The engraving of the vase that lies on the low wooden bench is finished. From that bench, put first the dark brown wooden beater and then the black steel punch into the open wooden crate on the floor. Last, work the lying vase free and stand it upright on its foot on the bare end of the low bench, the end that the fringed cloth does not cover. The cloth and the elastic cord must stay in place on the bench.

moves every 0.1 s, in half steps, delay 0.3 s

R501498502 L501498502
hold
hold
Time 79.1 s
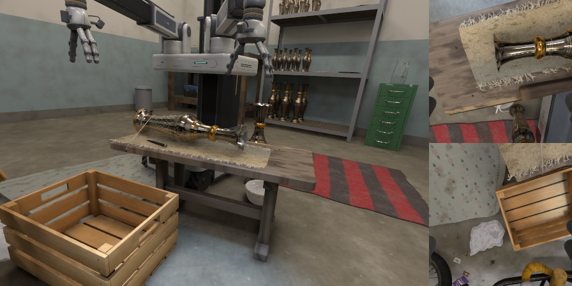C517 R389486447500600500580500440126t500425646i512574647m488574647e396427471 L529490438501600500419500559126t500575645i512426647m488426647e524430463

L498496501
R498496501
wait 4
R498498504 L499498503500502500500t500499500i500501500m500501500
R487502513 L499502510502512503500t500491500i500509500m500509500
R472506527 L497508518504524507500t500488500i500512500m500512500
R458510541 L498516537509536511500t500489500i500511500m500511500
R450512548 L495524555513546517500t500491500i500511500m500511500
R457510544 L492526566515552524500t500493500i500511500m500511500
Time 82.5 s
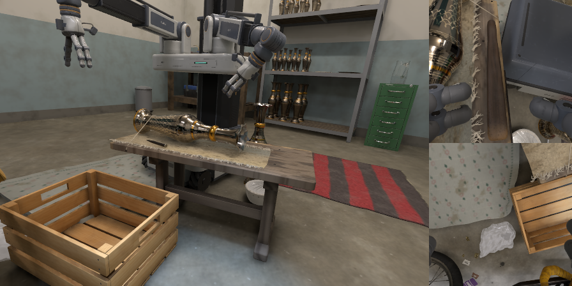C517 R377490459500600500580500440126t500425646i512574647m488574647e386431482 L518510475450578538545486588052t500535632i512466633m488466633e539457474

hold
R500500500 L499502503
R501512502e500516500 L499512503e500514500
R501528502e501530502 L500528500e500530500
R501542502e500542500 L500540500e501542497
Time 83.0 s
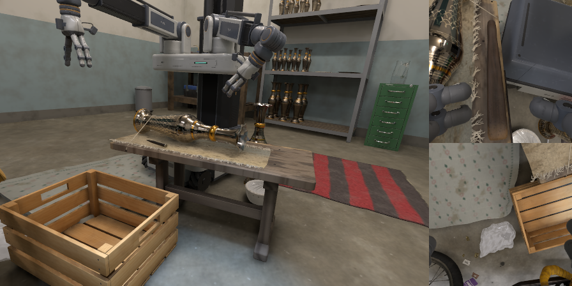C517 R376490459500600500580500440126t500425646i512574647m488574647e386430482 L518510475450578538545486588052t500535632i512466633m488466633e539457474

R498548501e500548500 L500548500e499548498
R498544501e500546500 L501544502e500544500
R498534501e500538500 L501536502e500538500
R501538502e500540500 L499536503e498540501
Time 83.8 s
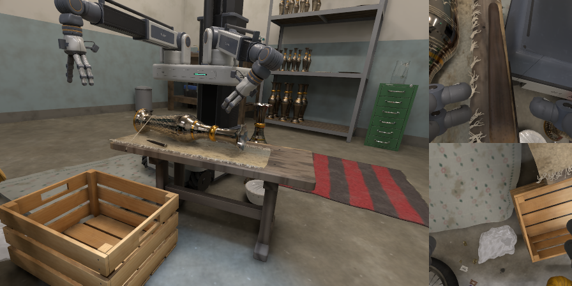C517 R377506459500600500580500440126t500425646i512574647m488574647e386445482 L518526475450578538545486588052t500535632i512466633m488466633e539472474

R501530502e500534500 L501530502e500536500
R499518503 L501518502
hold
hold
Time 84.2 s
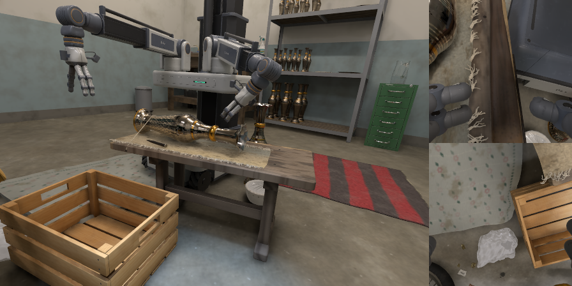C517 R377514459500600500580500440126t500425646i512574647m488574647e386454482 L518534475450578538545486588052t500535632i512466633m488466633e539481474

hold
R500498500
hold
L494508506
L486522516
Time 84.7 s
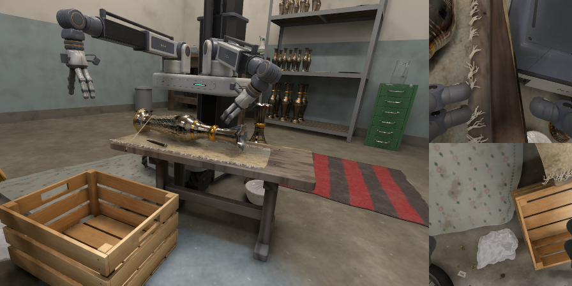C517 R376516459500600500580500440126t500425646i512574647m488574647e386457482 L518537475450578538545486588052t500535632i512466633m488466633e539483474

L474542526
L464562537
L461568539
L464560533
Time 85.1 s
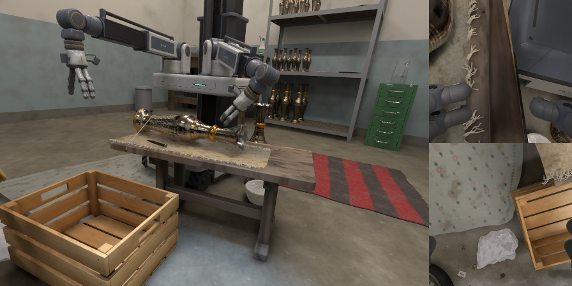C517 R376516459500600500580500440126t500425646i512574647m488574647e386457482 L516540477450578538545486588052t500535632i512466633m488466633e538485476

L470544524
L480530517
L488518510
hold
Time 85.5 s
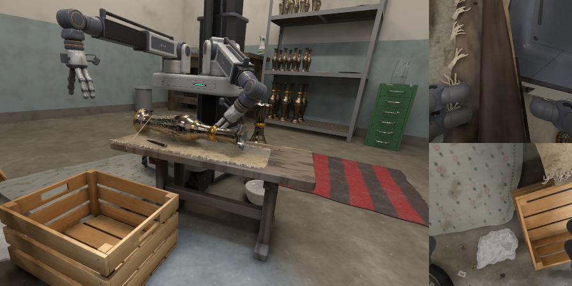C517 R376516459500600500580500440126t500425646i512574647m488574647e386457482 L508554484450577538545486588052t500535632i512466633m488466633e532495482

hold
L499502503t500495498i500505498m500505500
hold
Lm500505499
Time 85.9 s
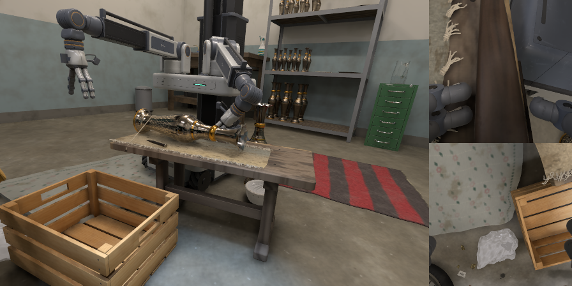C517 R376516459500600500580500440126t500425646i512574647m488574647e386457482 L506557485450578537545487588051t500535632i512466633m488467631e530498484

Lt500498499i500503499m500505500
Li500506499m500505500
Lt500492500m500500501
Lt500494500i500505500m500499500
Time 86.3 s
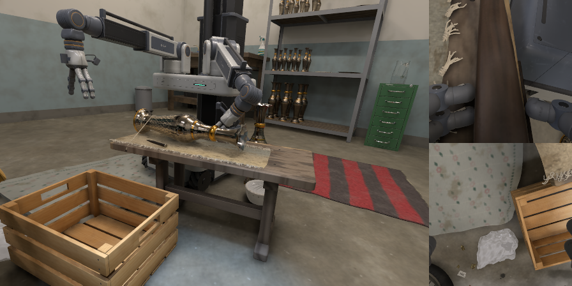C517 R376516459500600500580500440126t500425646i512574647m488574647e386457482 L506557486450578537545487588042t500531630i512471631m488471630e529498484

Lt500499500i500501500m500500501
Lt500497498i500505498m500505499
Lt500492496i500510496m500510497
Lt500487493i500513494m500513495
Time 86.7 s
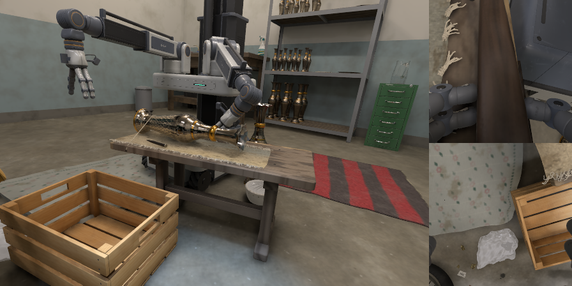C517 R376516459500600500580500440126t500425646i512574647m488574647e386457482 L506557486450578538545487588037t500528630i512474631m488473630e529499484

Lt500491496i500509496m500508497
L503488498i500509497m500508498
L510472494t500491497
L516454488
L521440484
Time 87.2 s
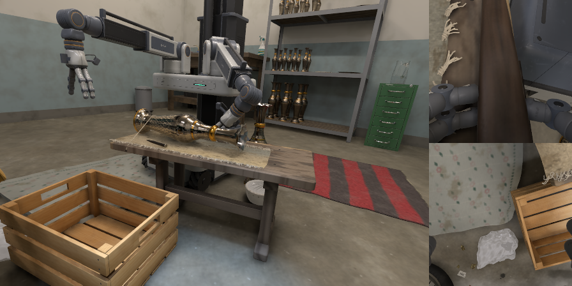C517 R376516459500600500580500440126t500425646i512574647m488574647e386457482 L506557486450578538545486588034t500527629i512475630m488475630e529499484

L523438483m500508497
L519448488t500489495i500509496m500510496
L512466492t500488495i500510496m500511496
L505484497t500486494i500511496m500512495
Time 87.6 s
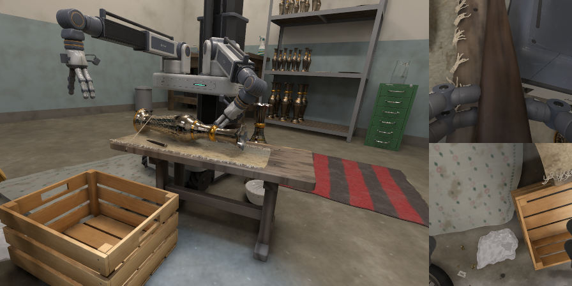C517 R376516459500600500580500440126t500425646i512574647m488574647e386457482 L509548483450578538545487588034t500527629i512476630m488475631e532493483

Lt500487494i500511495
Lt500486494i500512495m500513495
hold
L500496500
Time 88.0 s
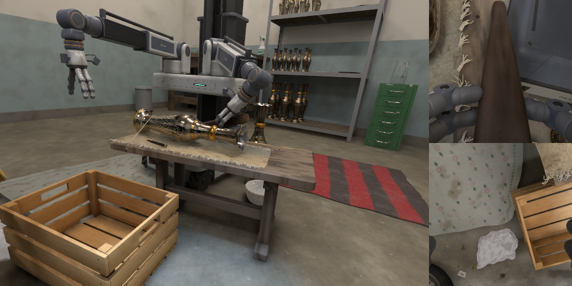C517 R376516459500600500580500440126t500425646i512574647m488574647e386457482 L511542481450578538545486588033t500526629i512477630m488475631e534487481

L500494500
L498478494501498497500
L495458484498496494500
L482436471497500492500
L465420463496504490500
L448414459492510488500
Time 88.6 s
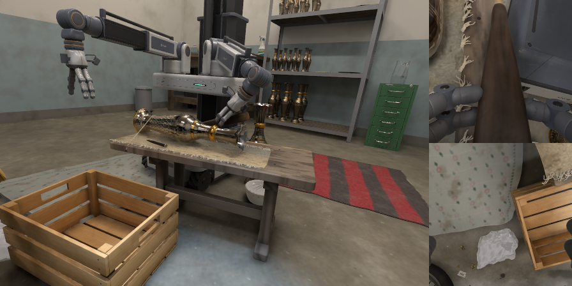C517 R376516459500600500580500440126t500425646i512574647m488574647e386457482 L511540480450578537544486589033t500526629i512477631m488476631e534486481

L435414465490514488500
L427418471489516490500
L422420474487518491500
L418424479487520494500
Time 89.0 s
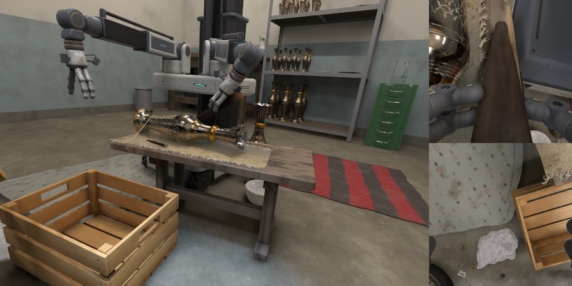C517 R376516459500600500580500440126t500425646i512574647m488574647e386457482 L503524473459584536547485587032t500526629i512477631m488476630e525472476

L415426483485518495500
L412428485483516496500
L412430485482514497500
L412436478480508498500
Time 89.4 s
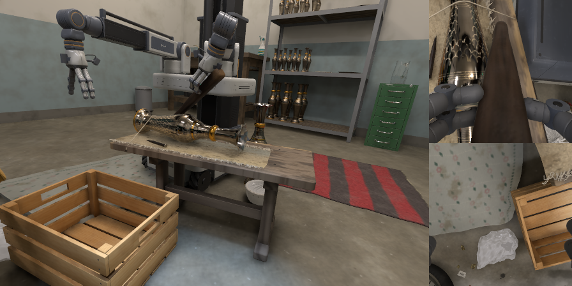C517 R376516459500600500580500440126t500425646i512574647m488574647e386457482 L487508467470589533558490581032t500526629i512477631m488476631e508457472

L412448466478500500500
L418472446478492502500
L428498427479486504500
L437522419483482504500
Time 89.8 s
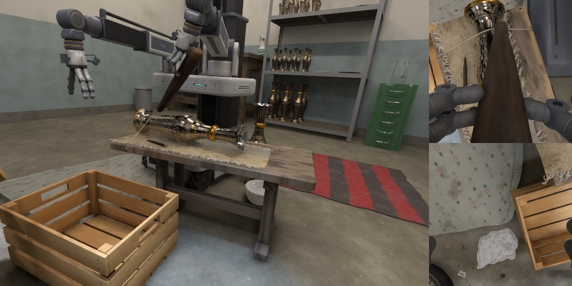C517 R376516459500600500580500440126t500425646i512574647m488574647e386457482 L470496463475594524564497577032t500526629i512477631m488476631e490444472

L443536418486482504500
L444548419489484505500
L444554424489486505500
L445560428490488504500
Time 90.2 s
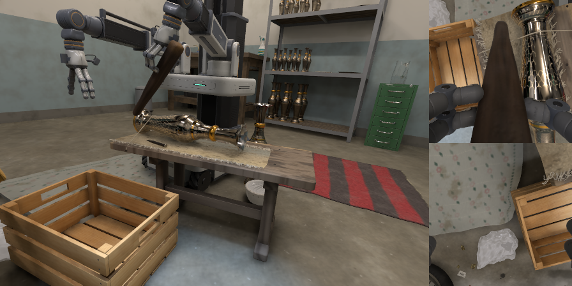C517 R376516459500600500580500440126t500425646i512574647m488574647e386457482 L455495448473596508557509581032t500526629i512477631m488476631e478442467

L445566433490490504500
L449572438492490505500
L451576441492490505500
L454582446493490504500
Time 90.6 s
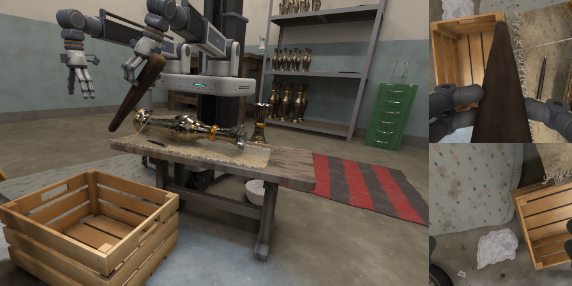C517 R376516459500600500580500440126t500425646i512574647m488574647e386457482 L441508430470596498548517586032t500526629i512477631m488476631e469451456

L456586452495492503500
L459592458495492503500
L463594460495492503500
L469598465495492503500
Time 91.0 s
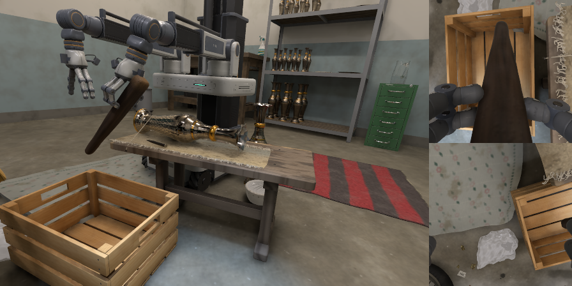C517 R376516459500600500580500440126t500425646i512574647m488574647e386457482 L430525418468594491542522588032t500526629i512477631m488476631e460464447

L472600471495492503500
L476604477495494503500
L478604481496494505500
L484606486498494504500i500511496m500514494
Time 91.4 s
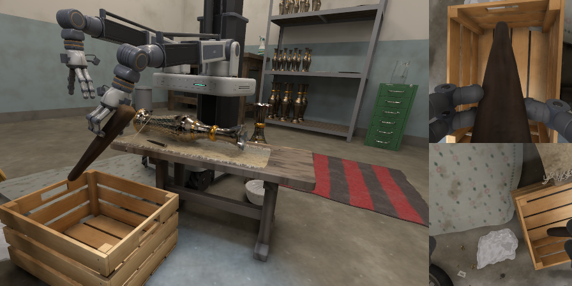C517 R376516459500600500580500440126t500425646i512574647m488574647e386457482 L422543410467594487537525589032t500526629i512477631m488476631e453482440

L489606490498492501500
L494606494498492501500
L496606498497494502500
L499600503497494502500
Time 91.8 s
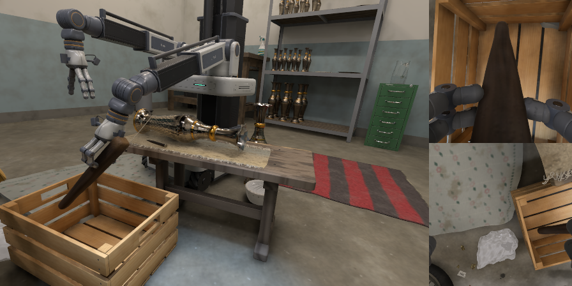C517 R376516459500600500580500440126t500425646i512574647m488574647e386457482 L417565405465592484533528590032t500526629i512477631m488476631e449502437

L504590507498494501500
L504568507
L506548506500498500500
L505532504500498500500
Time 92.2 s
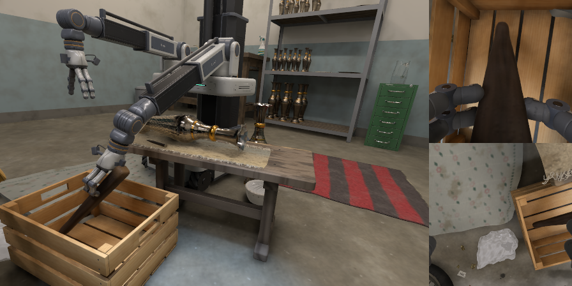C517 R376516459500600500580500440126t500425646i512574647m488574647e386457482 L416591405465592480527530591032t500526630i512478631m488476631e448522437

L503522505
L502510503
hold
hold
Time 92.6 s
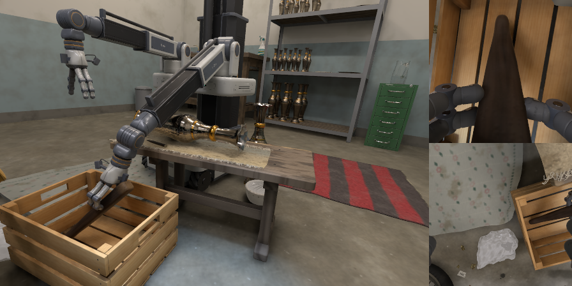C517 R376516459500600500580500440126t500425646i512574647m488574647e386457482 L417602405465592479526530592032t500526630i512478631m488476631e448533438

hold
L500498500t500492497i500506498m500507497
Lt500500499i500501500m500501500
Lt500502500i500499500m500499500
Lt500503500i500497500m500497500
Lt500504501i500495500m500496500
